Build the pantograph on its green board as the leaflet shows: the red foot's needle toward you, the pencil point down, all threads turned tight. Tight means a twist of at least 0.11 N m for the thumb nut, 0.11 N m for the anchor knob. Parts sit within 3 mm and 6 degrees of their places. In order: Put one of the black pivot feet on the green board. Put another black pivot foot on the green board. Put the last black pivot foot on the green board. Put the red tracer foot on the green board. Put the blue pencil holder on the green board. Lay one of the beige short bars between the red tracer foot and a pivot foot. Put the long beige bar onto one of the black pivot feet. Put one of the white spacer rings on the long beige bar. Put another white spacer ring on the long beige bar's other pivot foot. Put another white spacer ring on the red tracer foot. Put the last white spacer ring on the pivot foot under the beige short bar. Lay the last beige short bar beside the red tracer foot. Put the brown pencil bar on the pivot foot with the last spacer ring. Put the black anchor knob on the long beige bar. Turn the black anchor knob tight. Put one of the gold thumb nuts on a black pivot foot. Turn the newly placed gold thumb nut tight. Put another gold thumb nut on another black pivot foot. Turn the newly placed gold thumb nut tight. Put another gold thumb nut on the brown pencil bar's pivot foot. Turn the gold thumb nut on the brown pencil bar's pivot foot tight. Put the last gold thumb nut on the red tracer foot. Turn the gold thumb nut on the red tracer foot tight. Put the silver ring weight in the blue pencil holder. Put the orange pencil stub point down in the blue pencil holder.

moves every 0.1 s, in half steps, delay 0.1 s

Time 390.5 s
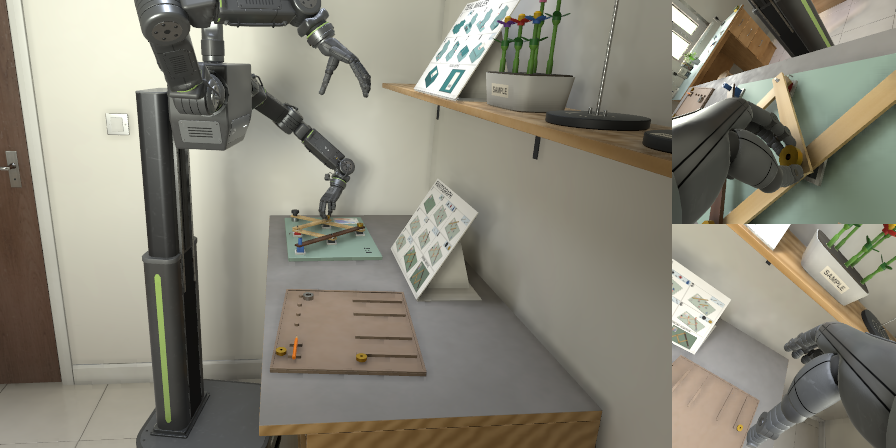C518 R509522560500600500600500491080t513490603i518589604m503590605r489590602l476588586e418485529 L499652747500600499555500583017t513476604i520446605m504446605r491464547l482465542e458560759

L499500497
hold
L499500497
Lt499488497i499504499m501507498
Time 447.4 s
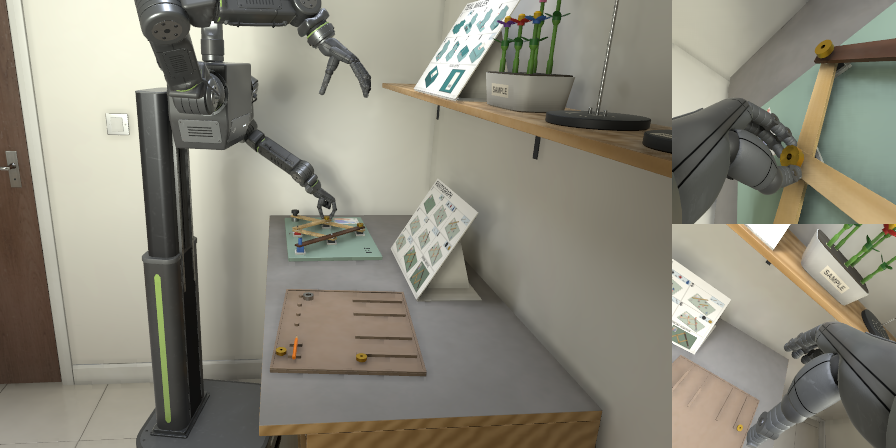C518 R509522560500600500600500491080t513490603i518589604m503590605r489590602l476588586e418485529 L498652747499600501405500470015t511475604i521447605m504448605r491464547l482465543e414571760

hold
Lt498486496i498508498m500506498
Lt500499500i500501500m500501500
Lt500501500i500499500m500499500
Lt499501500i500499500m500498500
Lt499501500i500498500m500497500
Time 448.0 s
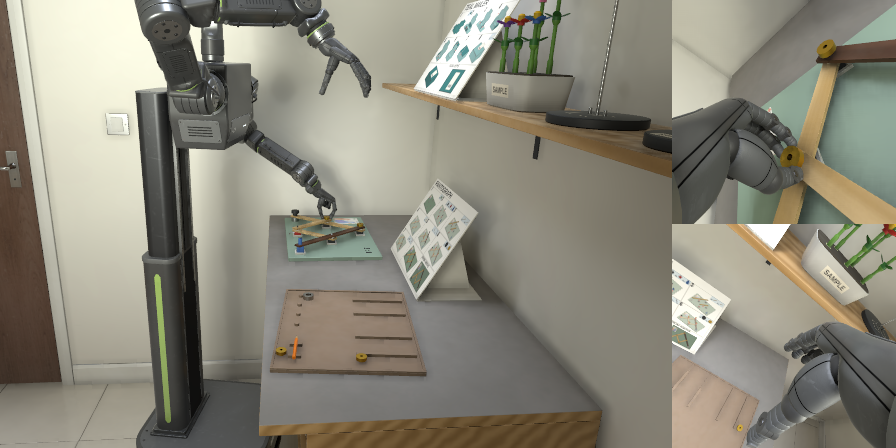C518 R509522560500600500600500491080t513490603i518589604m503590605r489590602l476588586e418485529 L498652747499600501405500470019t512478604i521445606m504447605r491464547l482465543e414571760

Lt499502500i500498500m500497500
Lt500506500i500494500m501493500r500501502l500501502
Lt501505500i499495500r500501503l500502505
Lt501503500l500501503
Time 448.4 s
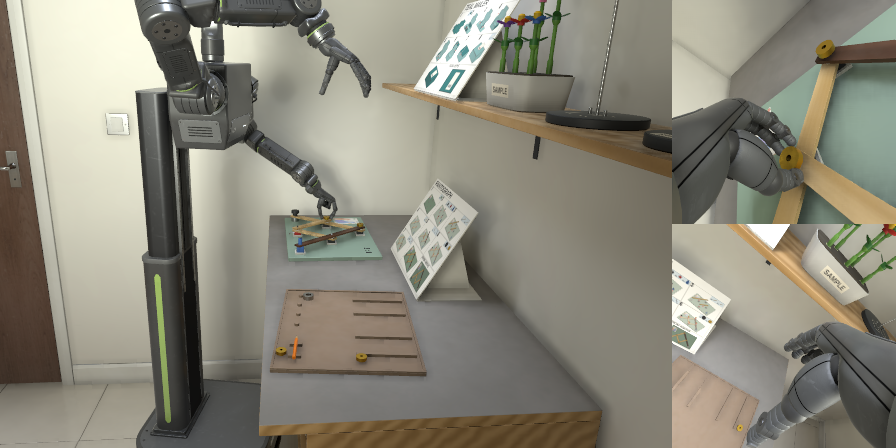C518 R509522560500600500600500491080t513490603i518589604m503590605r489590602l476588586e418485529 L498652746499600501405500470027t511481604i521441606m504441605r491465548l482466544e414570760

Lr500501505
Ll501500501
Lr500501504
Lr500500502
